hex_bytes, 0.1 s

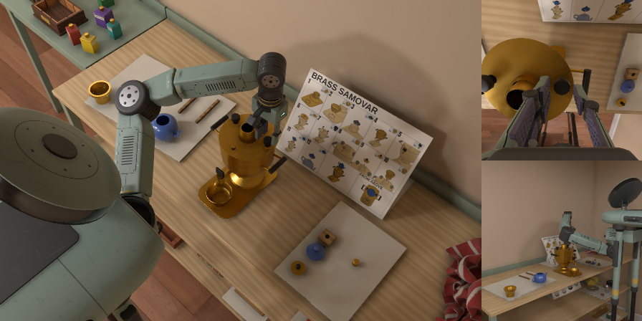R 68 1060 849, 0 100 0, 75 0 -66, 35. Base. Camera 1311, -1 81 58, 100 1 0

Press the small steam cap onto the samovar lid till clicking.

80A80778D800800800B4C800800800
